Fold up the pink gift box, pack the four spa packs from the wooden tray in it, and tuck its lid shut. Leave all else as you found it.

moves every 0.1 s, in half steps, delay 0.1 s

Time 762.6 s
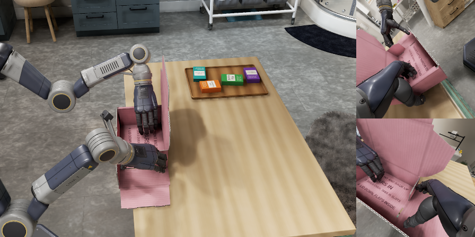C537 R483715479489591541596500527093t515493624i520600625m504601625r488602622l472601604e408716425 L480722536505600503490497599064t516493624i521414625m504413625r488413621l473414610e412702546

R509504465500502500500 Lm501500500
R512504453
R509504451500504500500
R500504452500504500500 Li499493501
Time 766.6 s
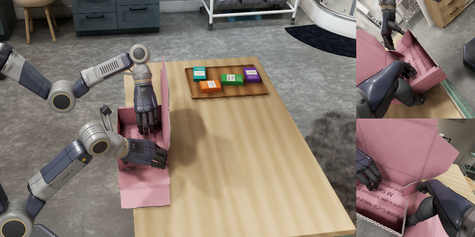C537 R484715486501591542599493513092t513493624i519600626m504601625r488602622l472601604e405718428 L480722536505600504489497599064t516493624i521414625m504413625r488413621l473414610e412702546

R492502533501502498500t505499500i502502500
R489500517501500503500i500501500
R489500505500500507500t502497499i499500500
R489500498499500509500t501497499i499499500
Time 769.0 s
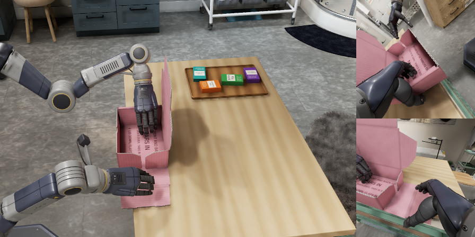C537 R474715457505580560599490506093t515493624i521601626m504601625r488602622l472601604e383726428 L480722536505600503489497599065t516493624i521413625m504413625r488413621l473414610e412702547

R457510445533512508500
R462518451533512505500
R466526456534512503500
R471532460532514502500
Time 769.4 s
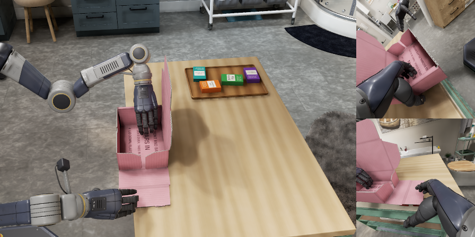C537 R465716447508566575600493495093t515493624i521601626m504601625r488602622l472601604e376728433 L480722536505600503489497599065t516493624i521413625m504413625r488413621l473414610e412702547

R476538467526512500500
R484544477519508500500
R495548489512504500500
R502550501
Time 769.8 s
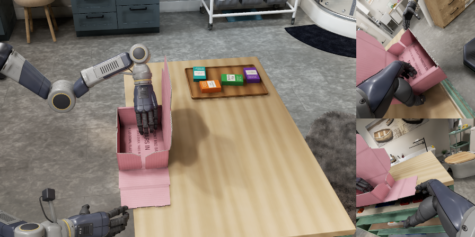C537 R460724440514549586599496486093t515493624i521601626m504601625r488602622l472601604e368729441 L480722536505600503489497599065t516493624i521413625m504413625r488413621l473414610e412702547

R505544515502500501500
R504532527
R502514533
R500498533
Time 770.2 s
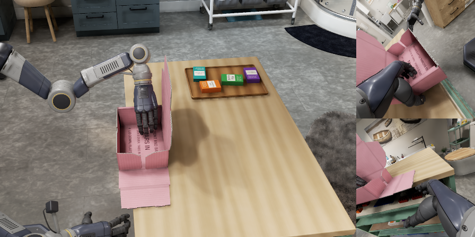C537 R461733443515547587599497485093t515493624i521601626m504601625r488602622l472601604e366729444 L480722536505600503489497599065t516493624i521413625m504413625r488413621l473414610e412702547

R499482528498502499500
R497468522499500497500
R500458514499500497500
R501454510498498496500
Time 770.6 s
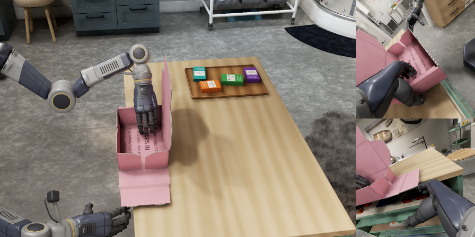C537 R461729449516547587599496485093t515493624i521601626m504601625r488602622l472601604e363728446 L480722536505600503489497599065t516493624i521413625m504413625r488413621l473414610e412702547

R503454509494496494500
R507454512491492492500i500500499
R509458515483488489500i501500499
R511460519480484487500i501501498
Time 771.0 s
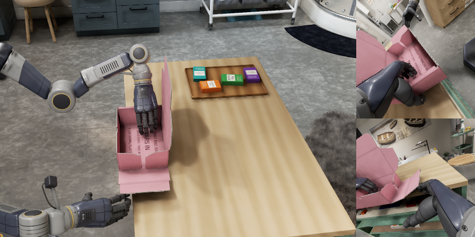C537 R461719451515550585599491488093t515493624i520600626m504601625r488602622l472601604e366729443 L480722536505600503489497599065t516493624i521413625m504413625r488413621l473414610e412702547

R513464520475482486500i501504497
R512466522474480485500
R511470524477480485500i501504498
R510474525479482484500i501503500
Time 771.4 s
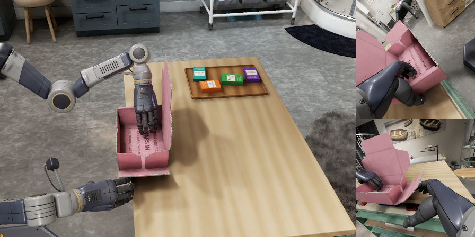C537 R464712455510563577598480503093t515492624i521600624m504601625r488602622l472601604e373729436 L480722536505600503489497599065t516493624i521413625m504413625r488413621l473414610e412702547

R510476528480484482500e523496472
R511478531480484480500i501501501
R509480530482484481500i501500501
R509482534482482481500
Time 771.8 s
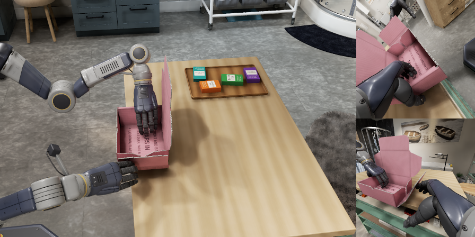C537 R466706462511574566592467522094t515492624i521602625m504601625r488602622l472601604e380727430 L480722536505600503489497599065t516493624i521413625m504413625r488413621l473414610e412702547

R507482536482482481500i501499500
R509482537482482481500
R509482537482482481500
R509482537482482481500i500501500
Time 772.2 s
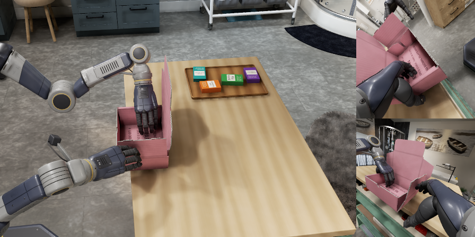C537 R468703468513580558584460537093t515492624i521600625m504601625r488602622l472601604e384726427 L480722536505600503489497599065t516493624i521413625m504413625r488413621l473414610e412702547

R509484534485484483500
R506488528487488487500
R502494516493494493500
Li500494500
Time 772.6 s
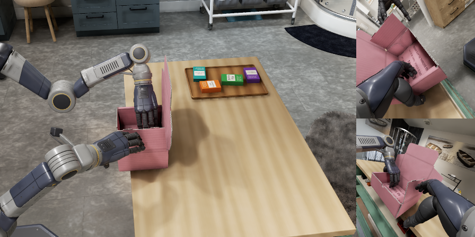C537 R469700475517585550573455551093t515492624i521601625m504601625r488602622l472601604e391724424 L480722536505600503489497599065t516493624i521413625m504413625r488413621l473414610e412702547

Li500494501
hold
R501500503498498499500t500505500i501496500m500495500r500497500l500497502
R507504512493492496500i501495500m500494500r500496500l500496502
R510508521490486493500t500505500i500495500m500494500r500496500
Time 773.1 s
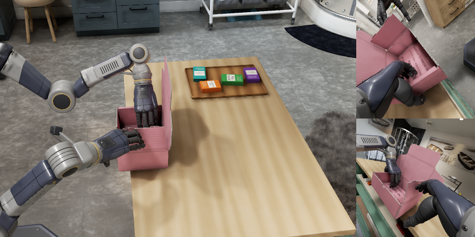C537 R469699476518586549572455553091t515494624i521600625m504600625r488601622l472600605e391723424 L480722536505600503489497599064t516493624i521414626m504413625r488413621l473414610e412702547

R512512529487482491500t500505500i500495500m500494500r500496500l500498501
R514514533482480491500t500505500i500495500m500495500r500496500l500497501 Li500493499
R517516533481478490500t500505500i501495500m500495500r500496500l500496502
R517518528482478491500t500505500i501495500m500495500r500496500l500498501
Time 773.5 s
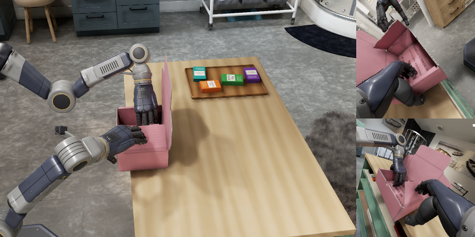C537 R472701481518589542562456566076t515501624i520593625m504592625r488596622l472596607e397721423 L480722536505600503489497599064t516493624i521414626m504413625r488413621l473414610e412702547

R518520524481476492500t500505500i500495500m500495500r500496500l500493502
R517524521480476494500t500505500i500495500m500495500r500496500l500494502
R518526517479476496500t500504500i500495500m500495500r500496500l500495501
R517526514479476496500t500504500i500494500m500495500r500496500l500495500 Li499493499
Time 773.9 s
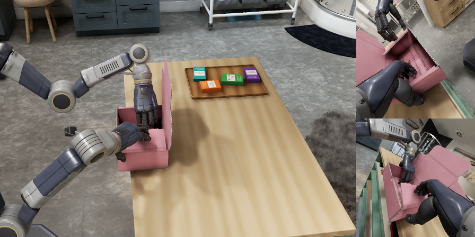C537 R475706486517593532546463581063t515507624i521585625m504586625r488591622l472589609e405717421 L480722536505600503489497599065t516493624i521413625m504413625r488413621l473414610e412702547

R518524509479476496500t500504500i500495500m499496500r500495500
R519524508480474494500t500504500i500495500m499496501r499495500l500496500
R518520505480472494500t500504500i500495500m500499501r499495500l500495500 Li499494500
R518518502480472494500t500504500i500495500m500501500r500495500l500495500e538464494 Li499494501m499500501
